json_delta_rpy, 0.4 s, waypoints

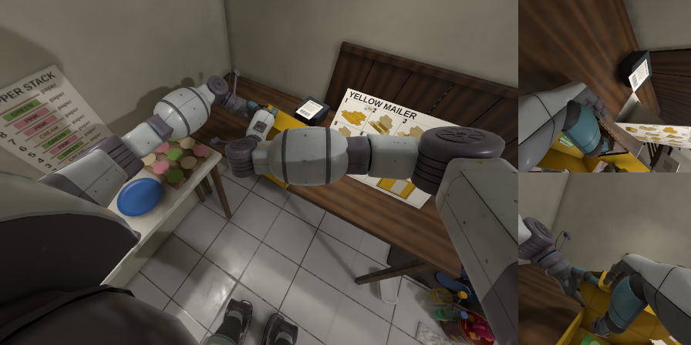R 635 199 966, 57 12 -81, 81 -21 54, 77, tips 21 8 153, 30 108 154, 6 103 153. L 724 186 927, -27 -96 -1, -44 11 89, 44, tips 21 -27 153, 30 -91 154, 6 -93 154. Base. Camera 112 23 1521, 51 18 -84, 34 -94 0

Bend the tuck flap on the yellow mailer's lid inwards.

{"right": {"position": {"x": 3.0, "y": -0.6, "z": -5.3}, "rotation": {"roll": 0.2, "pitch": 0.7, "yaw": 0.1}, "grip": 0.68, "thumb": {"thumb_x": 0.1, "thumb_y": -0.1, "thumb_z": 0.0}, "index": {"index_x": -0.1, "index_y": 0.2, "index_z": 0.0}, "middle": {"middle_x": -0.5, "middle_y": 7.3, "middle_z": 2.5}}, "left": {"position": {"x": -0.4, "y": 0.4, "z": 0.5}, "rotation": {"roll": 0.1, "pitch": 0.1, "yaw": 0.0}, "grip": 0.39, "thumb": {"thumb_x": -0.4, "thumb_y": 1.9, "thumb_z": 0.0}, "index": {"index_x": 0.1, "index_y": 0.3, "index_z": 0.0}, "middle": {"middle_x": -0.6, "middle_y": 2.2, "middle_z": -0.2}}, "base": {"forward": -0.1, "left": 0.0, "turn_left": 0.0}}
